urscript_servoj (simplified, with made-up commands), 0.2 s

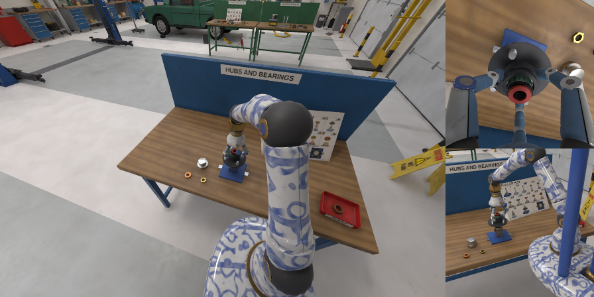R joints -14 30 1 97 0 53 -50, 524 125 155, 0 0 -100, 41 91 0, 57, tips 0 -37 145, 33 20 146, -31 18 146. Torso joints 578. Base. Camera 20 156 760, 66 4 -75, 6 -100 0
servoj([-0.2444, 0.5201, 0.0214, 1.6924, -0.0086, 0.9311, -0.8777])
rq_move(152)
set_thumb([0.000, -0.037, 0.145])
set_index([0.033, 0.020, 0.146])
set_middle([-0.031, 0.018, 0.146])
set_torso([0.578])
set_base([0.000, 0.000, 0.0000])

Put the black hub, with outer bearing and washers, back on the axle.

servoj([-0.2439, 0.5281, 0.0224, 1.7036, -0.0092, 0.9118, -0.8771])
rq_move(178)
set_thumb([0.000, 0.003, 0.125])
set_index([-0.015, -0.009, 0.112])
set_middle([0.015, -0.009, 0.113])
